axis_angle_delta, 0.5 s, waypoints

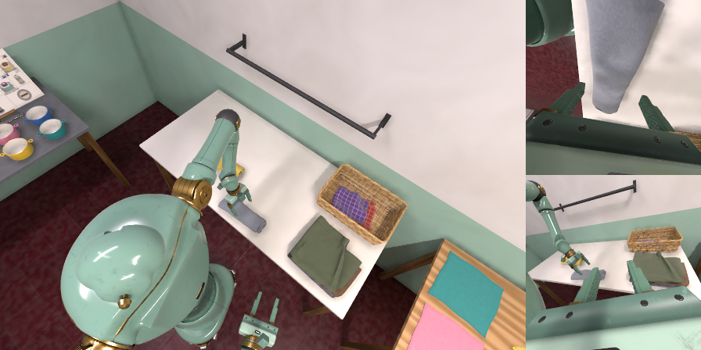R 384 47 344, 0 98 -21, 100 0 1, 48. L 135 434 79, 38 -13 -92, 33 94 0, 97. Base. Camera 345 -54 1288, -13 50 -86, 94 34 6

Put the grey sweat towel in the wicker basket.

right position: 0.0 0.0 0.0
left position: 0.8 -0.3 -5.5
base: 0.0 0.0 0.0
